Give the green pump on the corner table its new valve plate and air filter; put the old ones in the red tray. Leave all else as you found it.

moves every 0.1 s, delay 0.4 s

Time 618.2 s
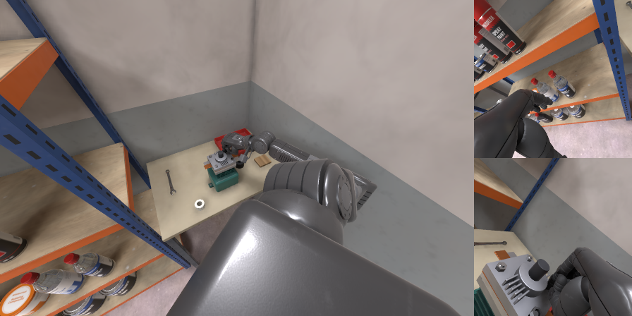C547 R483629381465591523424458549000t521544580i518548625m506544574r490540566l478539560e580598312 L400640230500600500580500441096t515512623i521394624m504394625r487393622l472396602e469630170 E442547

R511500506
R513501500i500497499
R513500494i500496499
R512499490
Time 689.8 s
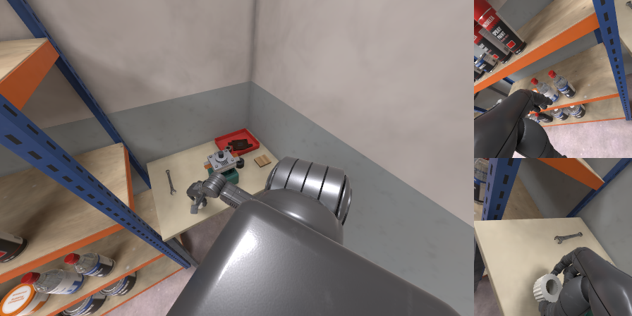C547 R454665334500600500412500547028t515517624i515573625m506545563r490542557l478541551e544628290 L400641231500600500580500441096t515512623i521394624m504394625r487393622l472396602e469630170 E442547

R495484493
R491470489
R490458488
R496450497500503500500
R506449511500507500500
R516452525500510500500
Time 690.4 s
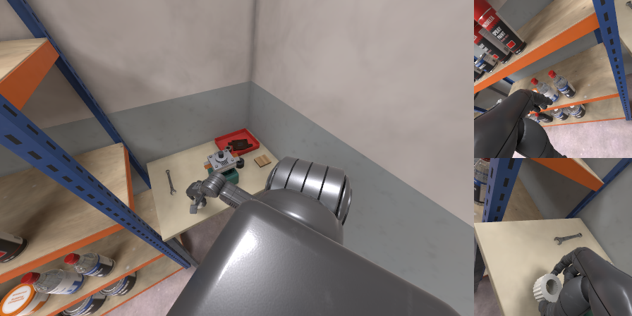C547 R453661333500600500412500547028t515517624i515573625m506545563r490542556l478542551e543628290 L400641231500600500580500441096t515512623i521394624m504394625r487393622l472396602e469630170 E442547

R522457533500512500500
R525461537500512499500
R526463539500512499500
R527463540500512499500
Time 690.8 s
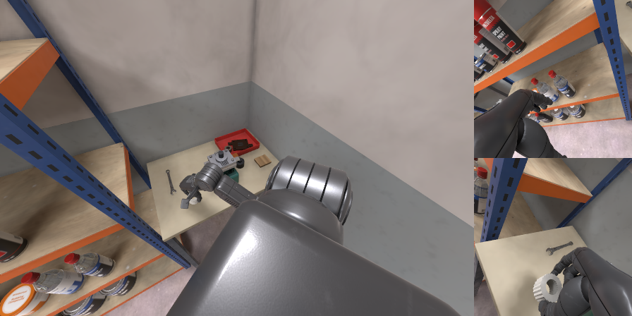C547 R454640335500600500416499554028t515517624i515573625m506545563r490542556l478542551e538628295 L400641231500600500580500441096t515512623i521394624m504394625r487393622l472396602e469630171 E442547

R526464539500511500500
R527464540500512500500
R527464540500513500500e491487531
R526470539500513499500
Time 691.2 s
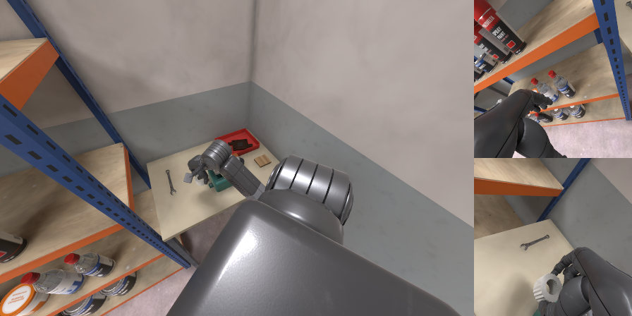C547 R464626349500600500425500566028t515517624i515573625m506545563r490542556l478542551e536626305 L400641230500600500580500441096t515512623i521394624m504394625r487393622l472396602e469630170 E442547

R524479536500510499500
R517493527500506499500
R509507515
R502513504
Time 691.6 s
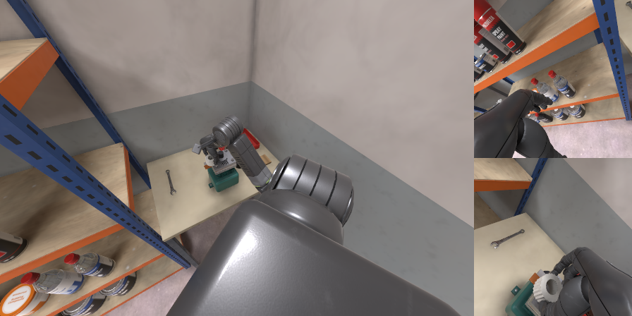C547 R474614363499600500436500577028t515517624i515573625m506545563r490542556l478542551e533621317 L400640230500600500580500441096t515512623i521394624m504394625r487393622l472396602e469630170 E442547

R499510499
hold
hold
hold
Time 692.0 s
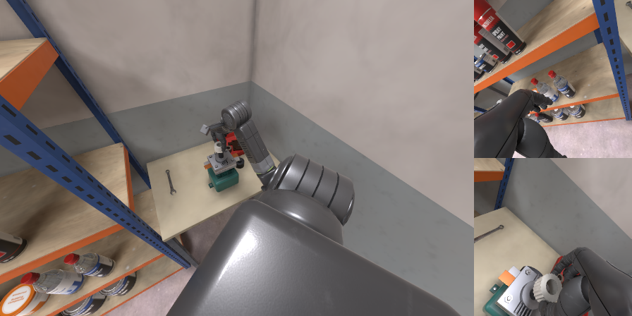C547 R480612372500600500442500581028t515517624i515573625m506545563r490542556l478542551e535620318 L400640230500600500580500441096t515512623i521394624m504394625r487393622l472396602e469630170 E442547

R499499499500501500500
hold
R498501499500500499500
R498504500500500498500
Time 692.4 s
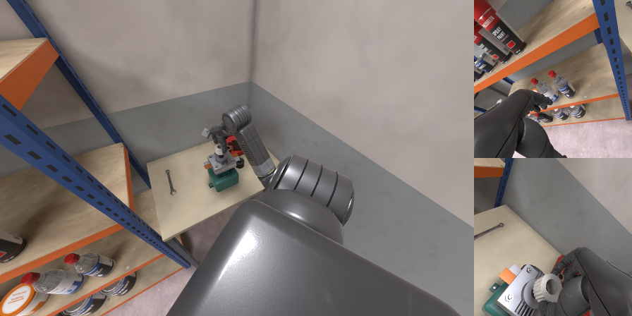C547 R480614372500600500442500581028t515517624i515573625m506545563r490542556l478542551e536620317 L400640230500600500580500441096t515512623i521394624m504394625r487393622l472396602e469630170 E442547

R498506500
R499506500
R499506499
R499505499
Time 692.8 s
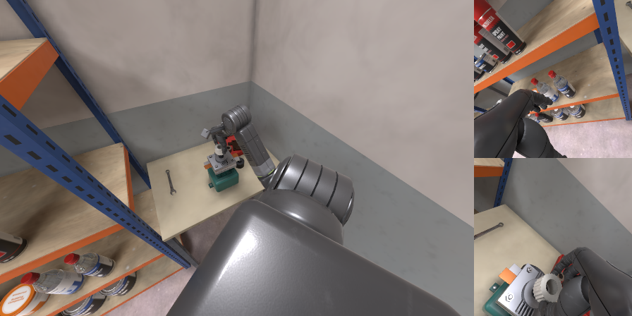C547 R480615372501600500442501581028t515517624i515573625m506545563r490542556l478542551e535621317 L400640230500600500580500441096t515512623i521394624m504394625r487393622l472396602e469630170 E442547

R499505500
R499506500
R499506500
R499506500
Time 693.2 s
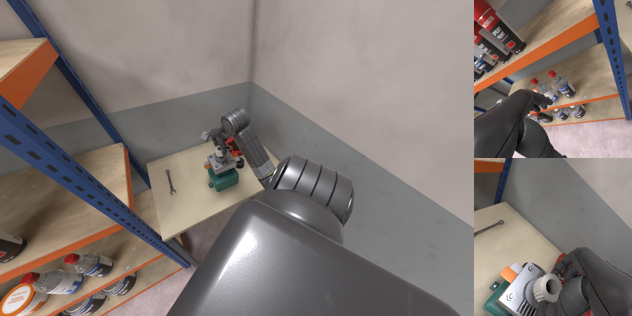C547 R480617372502600500442501582028t515517624i515573625m506545563r490542556l478542551e536621316 L400640230500600500580500441096t515512623i521394624m504394625r487393622l472396602e469630170 E442547

R499505500
R499505499
R498505499
R498506499
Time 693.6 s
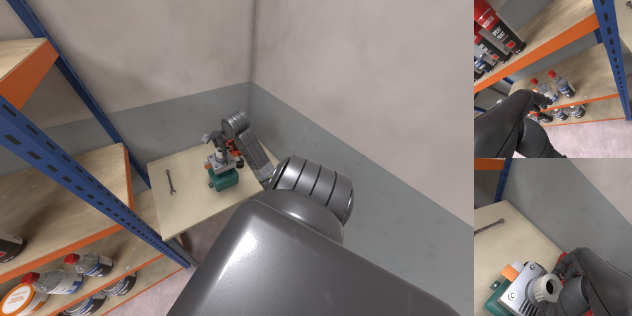C547 R480620372502600500442501582028t515517624i515573625m506545563r490542556l478542551e537622314 L400640230500600500580500441096t515512623i521394624m504394625r487393622l472396602e469630170 E442547

hold
R499502499
R499499500
hold
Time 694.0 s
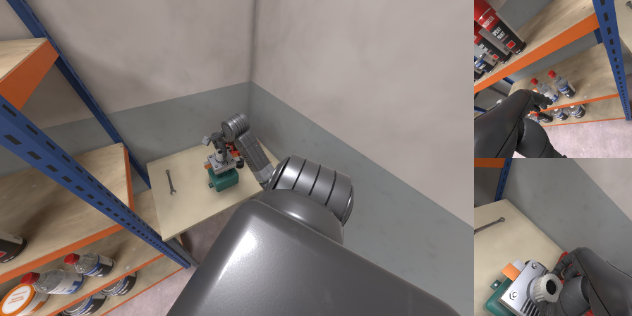C547 R480622372502600500442501582028t515517624i515573625m506545563r490542556l478542551e538623312 L400640230500600500580500441096t515512623i521394624m504394625r487393622l472396602e469630170 E442547

hold
hold
hold
hold
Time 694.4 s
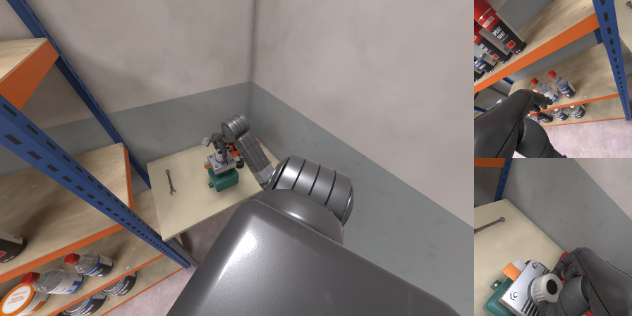C547 R480622372502600500442501582028t515517624i515573625m506545563r490542556l478542551e538623312 L400640230500600500580500441096t515512623i521394624m504394625r487393622l472396602e469630170 E442547

Rt500505500i500495500
Rt500501500i500499500
Rt500499500i500501500
Rt500499500i500502500
Rt500498500i500502500
Rt500497500i500503500
Rt500493500i500509500m500499504r500499502l500499501
Rt500494500i500509500m500500506r500498506l501498505
Rt500496500m500500506l500499504
Rm500500506l501498504
Rm500499505r500500502l501498503
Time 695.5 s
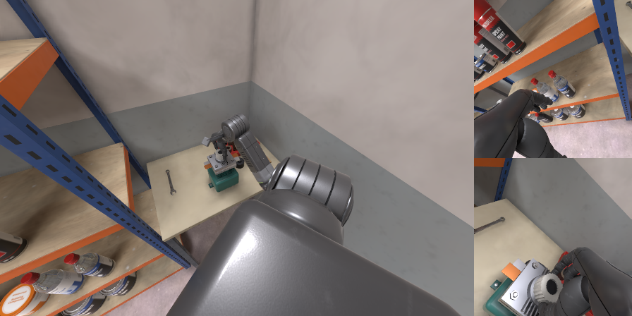C547 R480622372502600500442501582033t515513624i515577625m506545563r490542556l478542551e538623312 L400640230500600500580500441096t515512623i521394624m504394625r487393622l472396602e469630170 E442547

Rm500499504r500500502l501499503
R499496499r500500502
R499490499m500500501r500500502
R499484500r500500502l500500502
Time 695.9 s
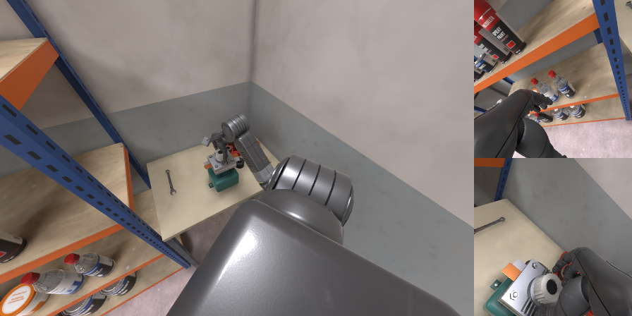C547 R480622372502600500442501582042t515508624i515585625m506544571r490540562l479539556e538623312 L400640230500600500580500441096t515512623i521394624m504394625r487393622l472396602e469630170 E442547

R499484500
R499488500
hold
hold
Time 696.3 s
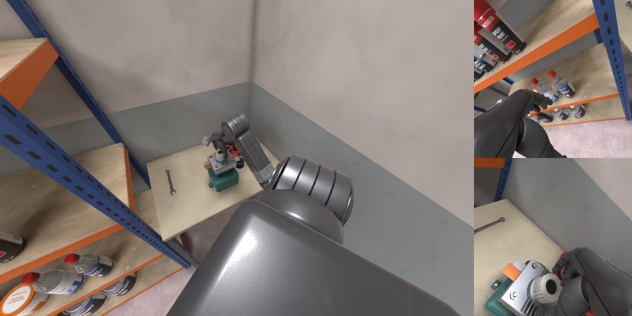C547 R480620372502600500442501582041t515508624i515585625m506543574r490540565l479539558e537622314 L400640230500600500580500441096t515512623i521394624m504394625r487393622l472396602e469630170 E442547

R499499499
hold
R499499500
R503498505
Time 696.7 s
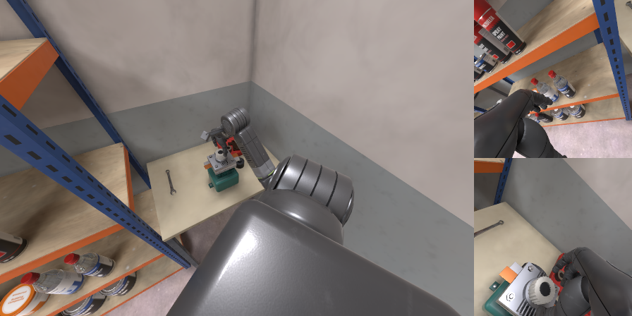C547 R480616372502600500442501582041t515508624i515585625m506543574r490540566l479539560e536621316 L400640230500600500580500441096t515512623i521394624m504394625r487393622l472396602e469630170 E442547

R508498512500499500500t500502500i500497500
R512501516500493500500t500504500i500494500
R513505517500486500500t500504500
R515509519500482500500t500504500i500495500
R516511521500480501500t500504500i500496500
R518514524500480501500
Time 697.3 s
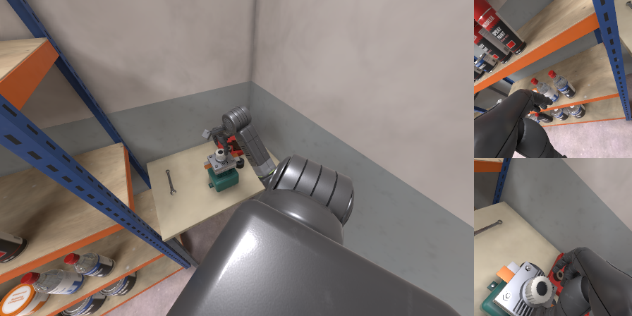C547 R482616374502600500441501581040t515509624i515583625m506543574r490540566l479539560e538620318 L400640230500600500580500441096t515512623i521394624m504394625r487393622l472396602e469630170 E442547

R519515525500479501500t500504500
R519517525500479500500t500502500i500497500
R518518524500479500500t501506499i501493499m500500498r500500498l500501498
R516520521501480500500t500501500i500499500m500500501r500500501l500501500
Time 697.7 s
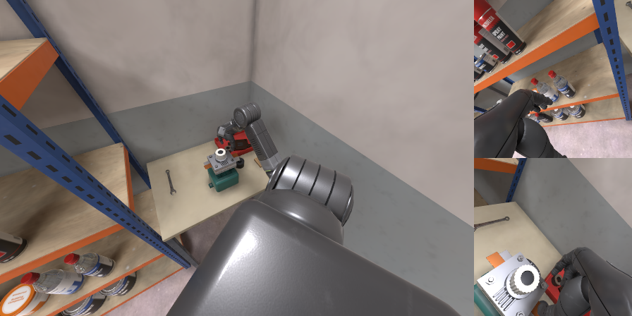C547 R488620382501600500424501565032t515514624i515577625m506543574r490540566l479539560e544617320 L400640230500600500580500441096t515512623i521394624m504394625r487393622l472396602e469630170 E442547

R514522518501482501500i500503500m500500501r500500501
R513533517500487500500l500500501
R512544515500494500500
R507552510
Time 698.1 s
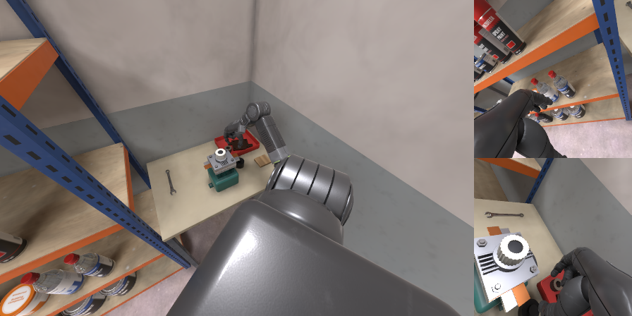C547 R496628393500600500408501538024t515519624i516572625m506543573r490540565l479539559e549612324 L400640230500600500580500441096t515512623i521394624m504394625r487393622l472396602e469630170 E442547

R502552504e491511490
R499542500e490510491
R498530499
R499515500
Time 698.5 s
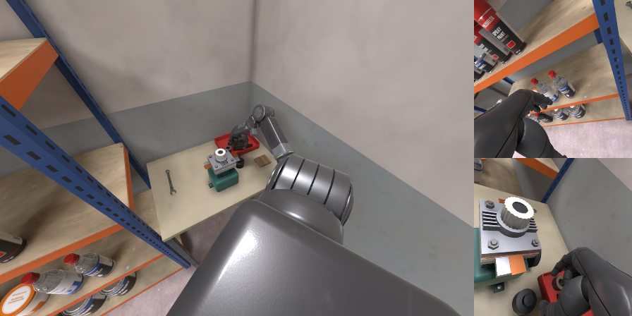C547 R501641398500600500404500527028t515517624i515576625m506543574r490540566l478539560e549612325 L400640230500600500580500441096t515512623i521394624m504394625r487393622l472396602e469630170 E442547

hold
hold
hold
R499499499
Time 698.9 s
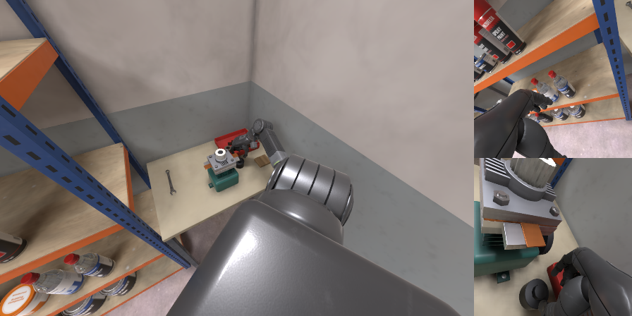C547 R501657399500600500404500527028t515517624i515577625m506543574r490540566l478539560e546615322 L400641230500600500580500441096t515512623i521394624m504394625r487393622l472396602e469630170 E442547

hold
R499499499
R499498499
hold
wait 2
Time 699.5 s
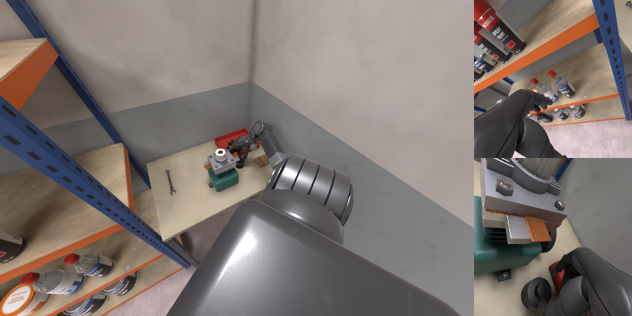C547 R501657399500600500404500527028t515517624i515577625m506543574r490540566l478539560e546615322 L400641230500600500580500441096t515512623i521394624m504394625r487393622l472396602e469630170 E442547

R499507500
R499514501
R499517501
R499514500
R499509499
hold
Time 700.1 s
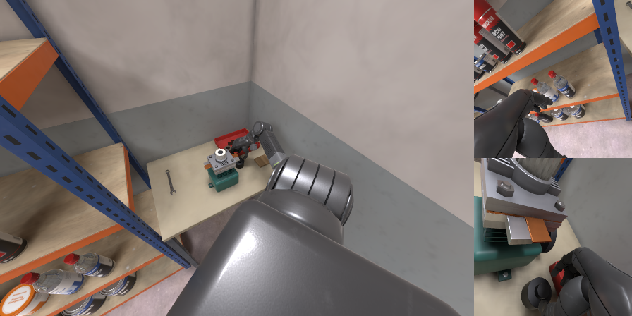C547 R501658399500600500404500527028t515517624i515577625m506543574r490540566l478539560e546615322 L400641230500600500580500441096t515512623i521394624m504394625r487393622l472396602e469630170 E442547

hold
hold
Rt500506500i500496500
hold
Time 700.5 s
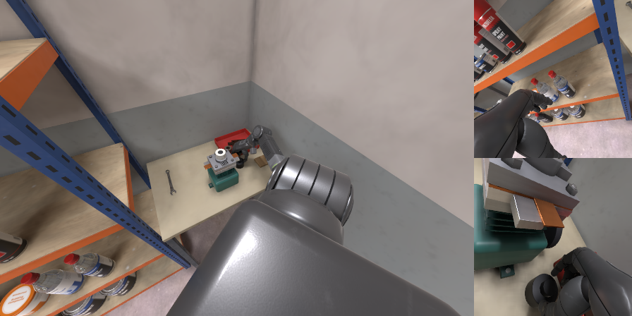C547 R501664399500600500404500527028t515517624i515577625m506543574r490540566l478539560e545615322 L400641230500600500580500441096t515512623i521394624m504394625r487393622l472396602e469630170 E442547

Ri500496500
Rt500505500i500496500
Rt500504500i500496500
Rt500504500i500496500
Rt500504500i500496500
